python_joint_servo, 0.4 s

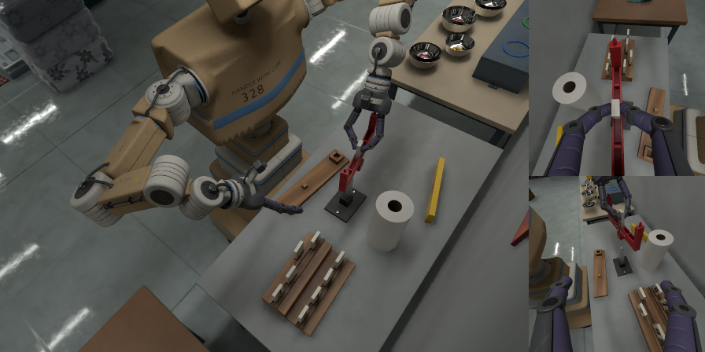R joints 90 72 -58 115 -70 37 165, 369 -242 971, 12 75 -65, 97 -22 -9, 126, tips 0 -74 146, 0 74 147. L joints 128 21 -114 106 -32 14 -158, 430 0 938, 19 -58 -79, -96 -26 -4, 4, tips 0 9 145, 0 -11 145. Torso joints 364. Base. Camera 708 -543 1706, -44 34 -83, 72 69 -10
right.servo_j([1.562, 1.253, -1.006, 2.003, -1.222, 0.647, 2.887])
right.gripper.move(0.126)
right.move_thumb(0.000, -0.074, 0.146)
right.move_index(0.000, 0.074, 0.147)
left.servo_j([2.226, 0.359, -1.987, 1.859, -0.564, 0.237, -2.756])
left.gripper.move(0.004)
left.move_thumb(0.000, 0.009, 0.145)
left.move_index(0.000, -0.011, 0.145)
torso.move(0.364)
base.move(0.000, 0.000, 0.000)

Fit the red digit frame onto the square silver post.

right.servo_j([1.562, 1.254, -1.006, 2.005, -1.221, 0.647, 2.888])
left.servo_j([2.146, 0.315, -2.019, 1.764, -0.494, 0.321, -2.958])
left.gripper.move(0.000)
left.move_thumb(0.000, -0.020, 0.127)
left.move_index(0.000, 0.032, 0.112)
